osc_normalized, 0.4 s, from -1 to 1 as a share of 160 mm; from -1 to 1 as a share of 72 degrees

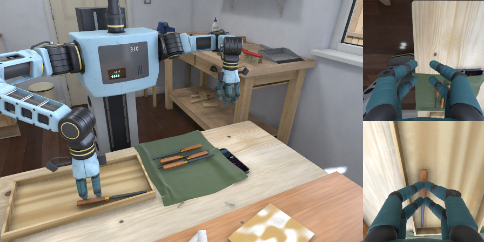R 446 -270 48, 0 0 -100, -97 26 0, 0, tips 19 -6 130, 19 8 130, -19 7 131, -19 -7 131. L 336 343 152, 0 0 -100, 99 -17 0, 22, tips 19 19 131, 19 -19 131, -19 -19 131, -19 19 131. Base. Camera 1027 -364 561, -73 50 -47, 56 83 1

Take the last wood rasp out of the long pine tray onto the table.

[-0.003, -0.001, -0.132, 0.001, 0.002, -0.004, 0.51, 0.000, -0.053, 0.004, 0.000, 0.056, 0.009, 0.000, 0.063, 0.003, 0.000, -0.063, 0.003, 0.000, 0.000, 0.000, 0.000, 0.000, 0.000, 0.60, 0.000, 0.000, 0.000, 0.000, 0.000, 0.000, 0.000, 0.000, 0.000, 0.000, 0.000, 0.000, 0.000, 0.000, 0.000]
